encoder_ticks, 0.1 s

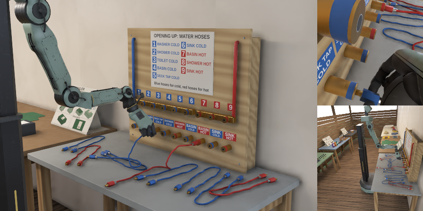R joints 2 16 75 -25 -75 107, 664 -88 93, 39 20 -90, -9 -96 -26, 5, tips 22 38 129, 25 69 129, 8 54 76, -14 52 67. Torso joints 822. Base. Camera -799 -1576 683, 71 68 -20, 69 -72 -1
2065,2227,2905,1764,1191,3265,5,22,38,129,25,69,129,8,54,76,-14,52,67,822,0,0,2048

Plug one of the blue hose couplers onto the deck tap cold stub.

2064,2263,2874,1769,1139,3242,0,26,55,121,28,54,121,8,54,76,-14,52,67,822,0,0,2048
